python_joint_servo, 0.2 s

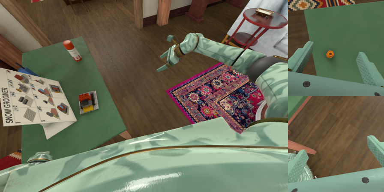R joints 62 50 -69 81 -97 59 -62, 567 -235 224, 30 57 -76, 89 -46 0, 110. L joints 30 77 -97 116 37 -93 10, 177 518 64, 10 64 -77, 99 -14 1, 80. Torso joints 387. Base. Camera 113 -15 686, 47 -11 -88, -23 -97 0
right.servo_j([1.080, 0.873, -1.208, 1.406, -1.694, 1.024, -1.085])
right.gripper.move(0.110)
left.servo_j([0.515, 1.351, -1.700, 2.018, 0.646, -1.628, 0.179])
left.gripper.move(0.080)
torso.move(0.387)
base.move(0.000, 0.000, 0.000)

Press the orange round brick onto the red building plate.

right.servo_j([1.082, 0.875, -1.208, 1.410, -1.695, 1.025, -1.083])
left.servo_j([0.574, 1.340, -1.775, 1.995, 0.654, -1.611, 0.204])
torso.move(0.386)
